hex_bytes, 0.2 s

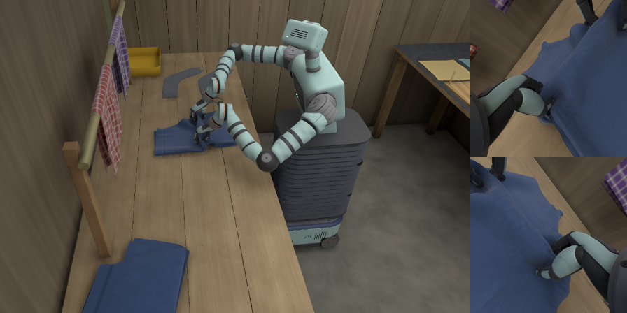R -146 1070 1499, 0 100 0, -96 0 -28, 17, tips 13 21 105, 18 50 106, 3 50 105. L -108 1070 1327, 0 100 0, 100 0 1, 0, tips 17 -47 97, 17 -60 105, 5 -55 106. Base. Camera 1893, 2 66 75, 100 -4 0

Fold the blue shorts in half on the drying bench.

800800800800800800FFF80082F8028007C68028007DC802800800800800800800FFF800800800800800800800800800800800800
